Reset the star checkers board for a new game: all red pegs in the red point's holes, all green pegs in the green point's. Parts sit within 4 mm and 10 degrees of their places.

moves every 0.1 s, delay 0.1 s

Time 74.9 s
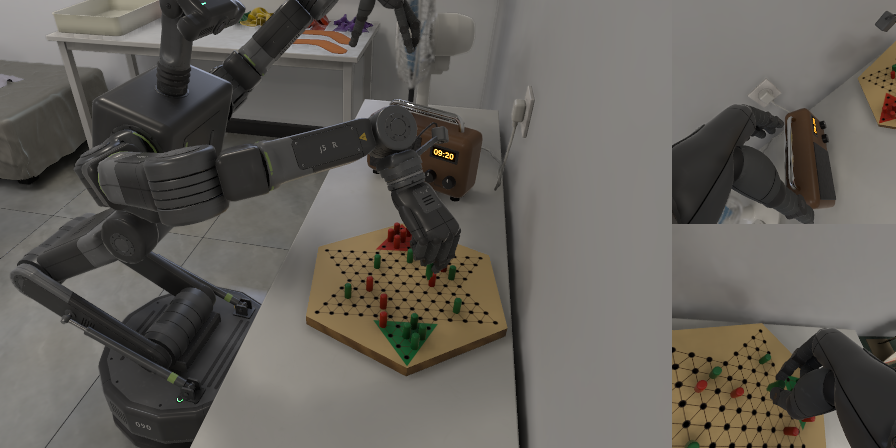C535 R538633410500600500560500420001t515536624i516557625m507545563r490542556l478542551e448589401 L524574513500600500405500530096t515512623i521394624m504394625r487393622l472396602e489564589

R496504468500505499500
R498509482
R499514493499501500500
R499516498e503505500
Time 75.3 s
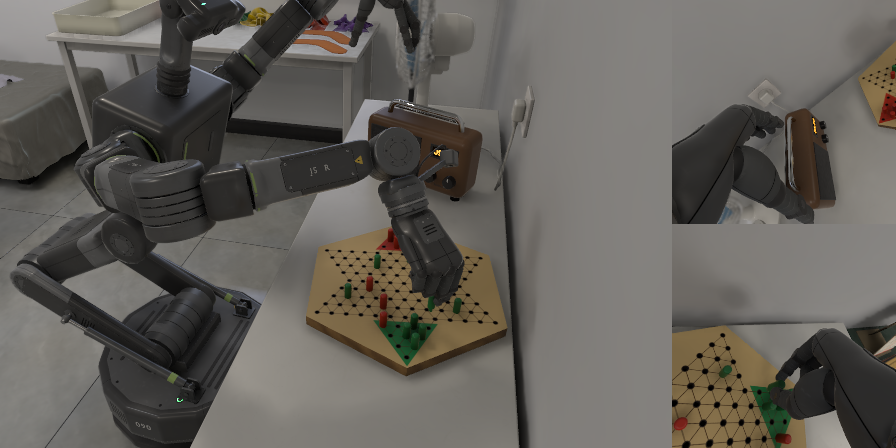C535 R537635395500600501554500416001t515536624i516557625m507545563r490543556l478542551e445592397 L524574513500600500405500530096t515512623i521394624m504394625r487393622l472396602e489564589

R499515501
R499510501
R499505501
hold
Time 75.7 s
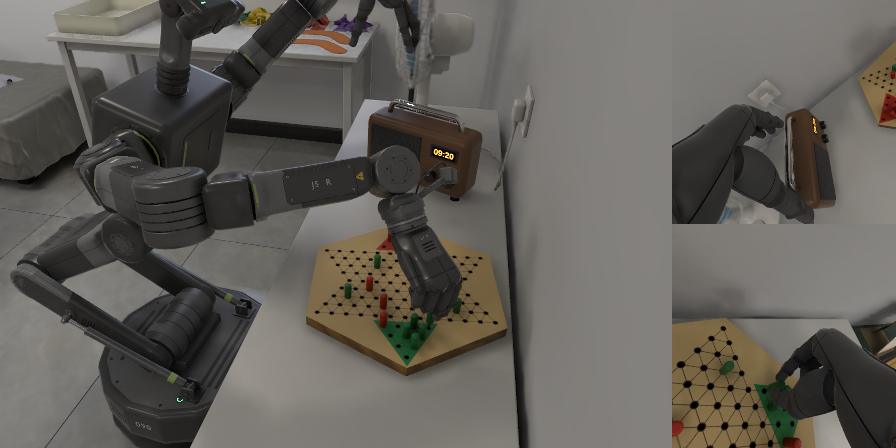C535 R537641394500600500553500416001t515536624i516557625m507545563r490543556l478542551e445594396 L524574513500600500405500530096t515512623i521394624m504394625r487393622l472396602e489564589

R499499501
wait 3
R499498501
R499498502
hold
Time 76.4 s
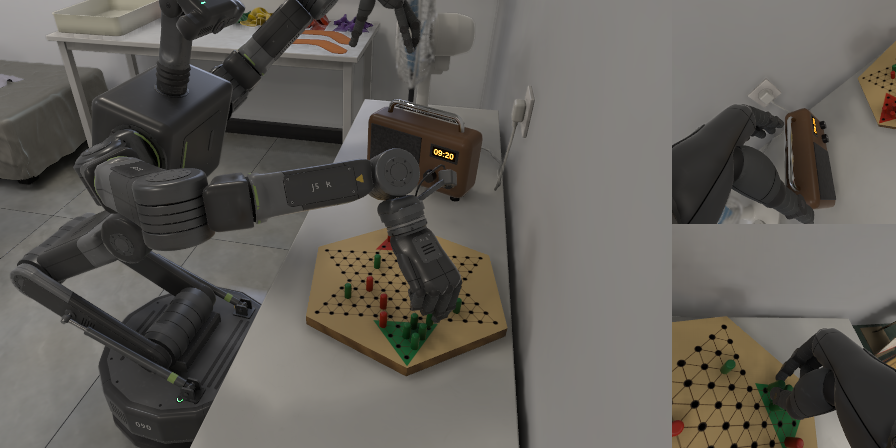C535 R537642394500600500553500416001t515536624i516557625m507545563r490543556l478542551e445595396 L524574513500600500405500530096t515512623i521394624m504394625r487393622l472396602e489564589

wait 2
R499499500
R499501501
R499502501
R499503501t502511496
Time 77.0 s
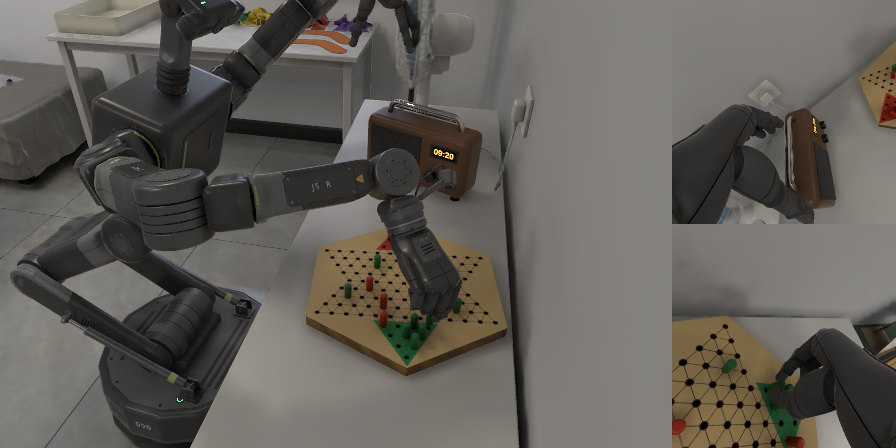C535 R537642395500600500554500416001t515536624i516557625m507545563r490543556l478542551e445595396 L524574513500600500405500530096t515512623i521394624m504394625r487393622l472396602e489564589

hold
R499500500
hold
hold
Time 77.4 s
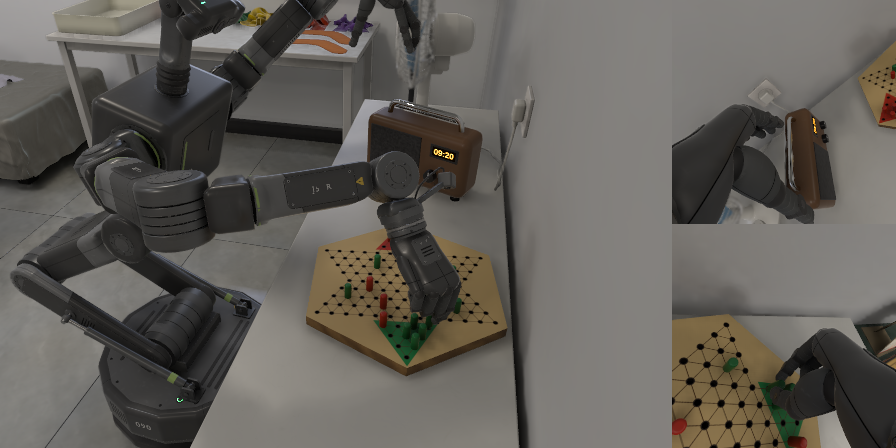C535 R537643395500600500554500416000t516536624i516557625m507545563r490543556l478542551e445595396 L524574513500600500405500530096t515512623i521394624m504394625r487393622l472396602e489564589

R499502501
R499505501t501508498i501492498
R499504500t500503499i500497499
R499501500t500499500i500501500
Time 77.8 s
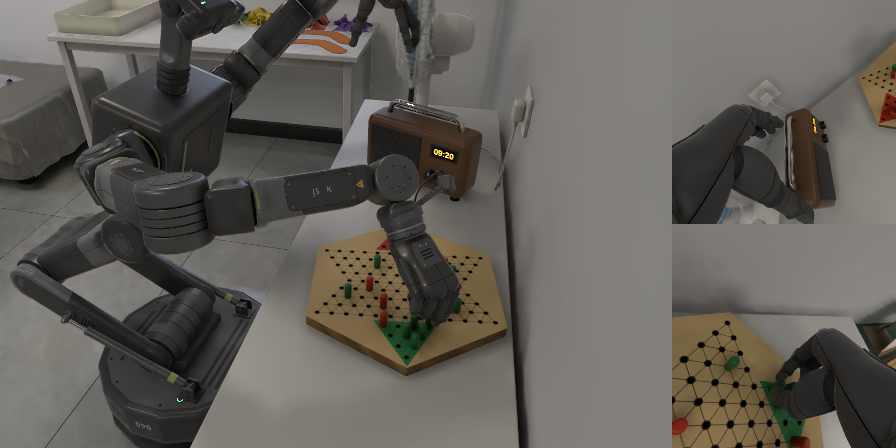C535 R537645395500600500553500416001t516536624i516558626m507545563r490543556l478542551e445596396 L524574513500600500405500530096t515512623i521394624m504394625r487393622l472396602e489564589

Rt500499500
R499499501t500498500i500502500
Rt500498500i500502500
R500498501t500497500i499503500
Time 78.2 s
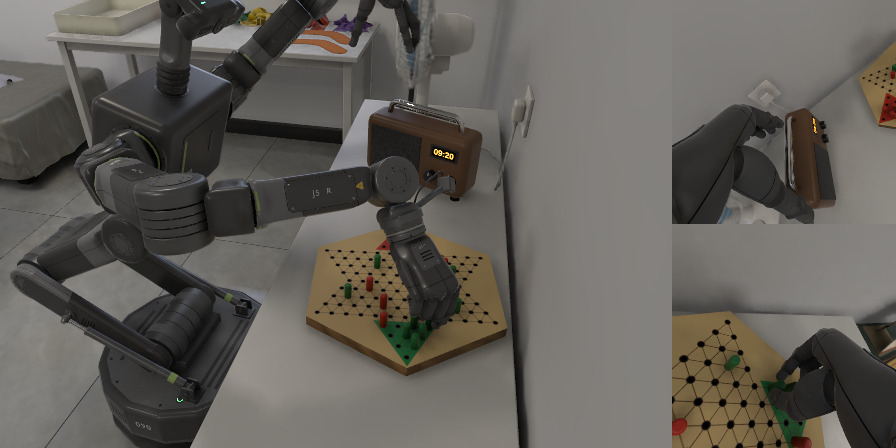C535 R536645395500600500553500416004t515533624i516560626m507545563r490543556l478542551e445596396 L524574513500600500405500530096t515512623i521394624m504394625r487393622l472396602e489564589

R500494501i499503500m500500502r500499502l500499502
R500489501m500498507r500498506l500499503
R503484504t500499500m500499504r500499504l501497504
R508482508i500501500m500499506r500497504l501499505
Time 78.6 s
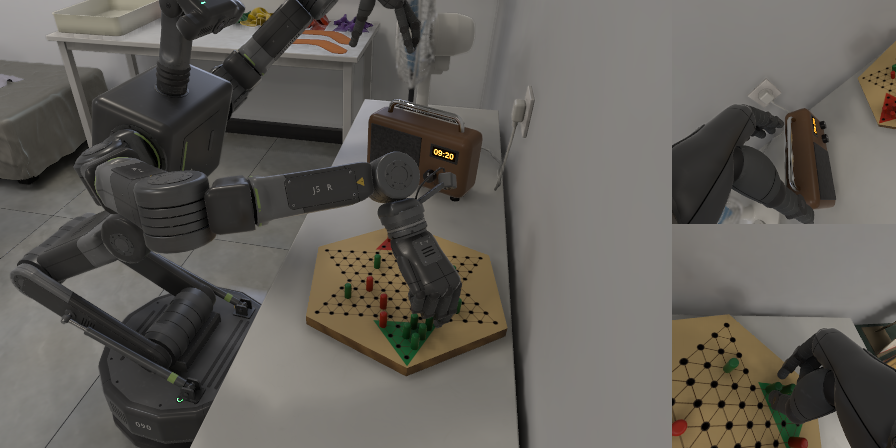C535 R537643395500600500553500416007t515531624i515563626m507544567r490541560l478540554e446595396 L524574513500600500405500530096t515512623i521394624m504394625r487393622l472396602e489564589

R516486513m499500505r500498504
R521492517m499500505l500500503e524496523
R522498518m500500502r500500502
R520500516m500500502r500500502l500500502
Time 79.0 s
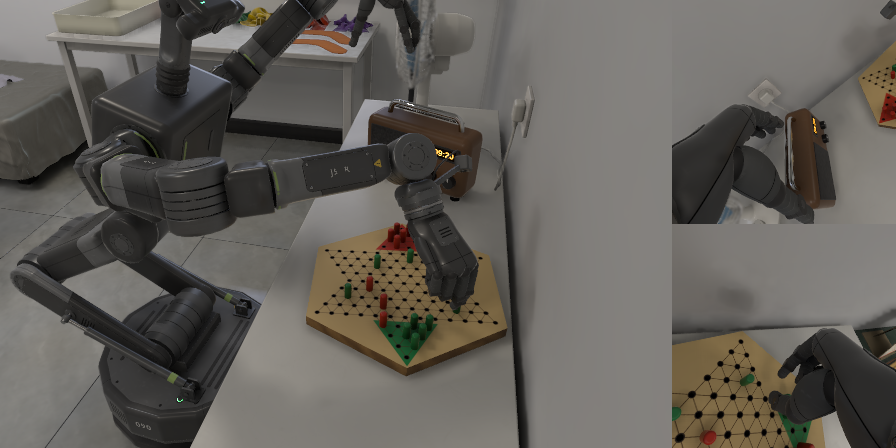C535 R544638400500600500554500416008t515530624i516564626m506543573r490539564l479539558e452593402 L524574513500600500405500530096t515512623i521394624m504394625r487393622l472396602e489564589

R513503511
R506503506r500501501
hold
hold
